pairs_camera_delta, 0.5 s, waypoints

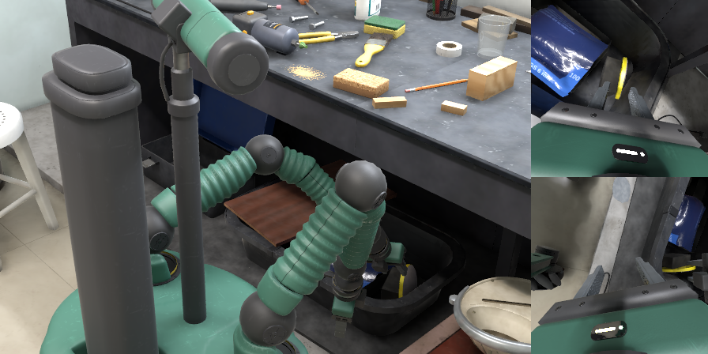R 187 342 1901, 2 60 80, 23 -79 58, 69. L 343 246 2094, 39 45 80, 89 5 -46, 42. Base. Camera 1508, 0 -86 -51

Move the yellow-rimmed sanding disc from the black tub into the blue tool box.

R: position x=+0 y=+0 z=+0 | L: position x=+8 y=+3 z=-1 rotation rx=-1.0 ry=-0.4 rz=-1.3 | base forward=+0 left=+0 turn_left=+0.0
